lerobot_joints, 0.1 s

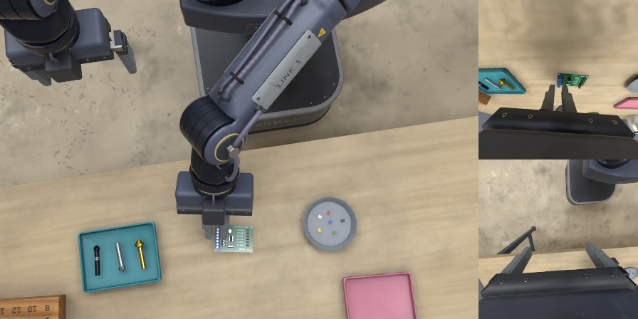R joints 11 -6 0 98 -20 84 -9, 334 -362 184, 0 0 -100, 0 100 0, 110. L joints -48 66 -5 57 -39 48 56, 578 -221 40, 55 -10 -83, 18 98 0, 13. Torso joints 421. Camera 592 -191 777, -17 3 -99, 15 99 1
{"right_j1.pos": 10.7, "right_j2.pos": -5.9, "right_j3.pos": 0.1, "right_j4.pos": 98.2, "right_j5.pos": -19.8, "right_j6.pos": 84.3, "right_j7.pos": -9.2, "right_grip.pos": 100, "left_j1.pos": -48.4, "left_j2.pos": 66.5, "left_j3.pos": -4.7, "left_j4.pos": 57.4, "left_j5.pos": -39.0, "left_j6.pos": 47.7, "left_j7.pos": 55.7, "left_grip.pos": 12, "t1.pos": 420.7}

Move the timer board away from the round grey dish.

{"right_j1.pos": 10.7, "right_j2.pos": -5.9, "right_j3.pos": 0.1, "right_j4.pos": 98.2, "right_j5.pos": -19.8, "right_j6.pos": 84.3, "right_j7.pos": -9.2, "right_grip.pos": 100, "left_j1.pos": -48.3, "left_j2.pos": 67.0, "left_j3.pos": -5.1, "left_j4.pos": 58.0, "left_j5.pos": -39.3, "left_j6.pos": 46.6, "left_j7.pos": 56.3, "left_grip.pos": 12, "t1.pos": 420.7}
